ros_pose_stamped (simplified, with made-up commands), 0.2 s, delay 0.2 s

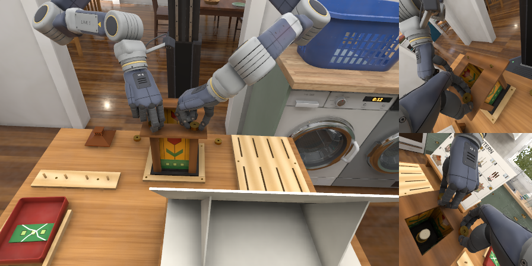R 502 -52 187, 0 0 -100, 89 46 0, 19, tips 14 30 124, 23 64 125, 6 64 125, -10 43 56, -22 42 51. L 504 59 187, 0 0 -100, 39 92 0, 18, tips 16 -30 124, 24 -64 125, 6 -64 125, -10 -43 56, -22 -41 51. Base. Camera 973 46 577, -74 4 -67, 0 100 6
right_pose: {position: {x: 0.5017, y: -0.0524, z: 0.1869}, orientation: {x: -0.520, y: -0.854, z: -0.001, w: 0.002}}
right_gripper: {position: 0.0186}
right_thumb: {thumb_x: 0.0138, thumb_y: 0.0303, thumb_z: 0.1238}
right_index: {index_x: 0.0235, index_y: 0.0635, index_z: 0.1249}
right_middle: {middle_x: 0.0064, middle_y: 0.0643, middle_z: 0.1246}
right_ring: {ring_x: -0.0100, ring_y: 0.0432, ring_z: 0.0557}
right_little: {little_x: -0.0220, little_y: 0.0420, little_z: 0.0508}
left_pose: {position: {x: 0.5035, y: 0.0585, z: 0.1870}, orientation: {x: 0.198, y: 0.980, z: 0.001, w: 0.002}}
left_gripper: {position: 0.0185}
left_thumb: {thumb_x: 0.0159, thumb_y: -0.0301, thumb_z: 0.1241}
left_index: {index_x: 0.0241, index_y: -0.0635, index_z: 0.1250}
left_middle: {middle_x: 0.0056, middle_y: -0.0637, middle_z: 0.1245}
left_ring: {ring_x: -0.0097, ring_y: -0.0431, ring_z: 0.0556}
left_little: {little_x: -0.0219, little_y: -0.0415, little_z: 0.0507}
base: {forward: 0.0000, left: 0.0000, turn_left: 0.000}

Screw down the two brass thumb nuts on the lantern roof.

right_pose: {position: {x: 0.5027, y: -0.0528, z: 0.1873}, orientation: {x: -0.799, y: -0.601, z: 0.001, w: -0.001}}
right_gripper: {position: 0.0184}
right_thumb: {thumb_x: 0.0141, thumb_y: 0.0296, thumb_z: 0.1239}
right_index: {index_x: 0.0235, index_y: 0.0649, index_z: 0.1248}
right_middle: {middle_x: 0.0062, middle_y: 0.0655, middle_z: 0.1240}
right_ring: {ring_x: -0.0104, ring_y: 0.0426, ring_z: 0.0557}
right_little: {little_x: -0.0214, little_y: 0.0416, little_z: 0.0512}
left_pose: {position: {x: 0.5034, y: 0.0579, z: 0.1866}, orientation: {x: 0.545, y: 0.838, z: 0.001, w: -0.001}}
left_gripper: {position: 0.0190}
left_thumb: {thumb_x: 0.0160, thumb_y: -0.0285, thumb_z: 0.1242}
left_index: {index_x: 0.0244, index_y: -0.0642, index_z: 0.1250}
left_middle: {middle_x: 0.0056, middle_y: -0.0652, middle_z: 0.1245}
left_ring: {ring_x: -0.0098, ring_y: -0.0425, ring_z: 0.0558}
left_little: {little_x: -0.0214, little_y: -0.0411, little_z: 0.0510}
base: {forward: 0.0001, left: 0.0001, turn_left: 0.000}
